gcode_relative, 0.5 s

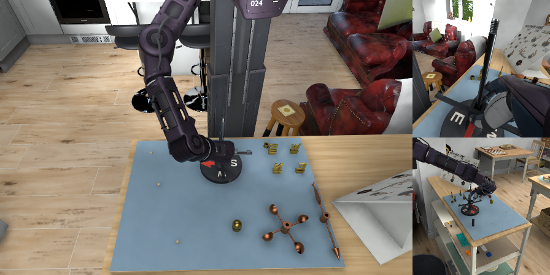R 421 -204 99, -51 10 -85, 18 98 1, 21, tips 13 22 104, 20 56 105, 5 56 105, -8 35 48, -18 34 44. Base. Camera 907 -346 721, -66 13 -74, 20 98 -1

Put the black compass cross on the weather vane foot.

G91 G1 X-0.6 Y0.2 Z-12.5 A0.0 B0.0 C0.0 S6.2
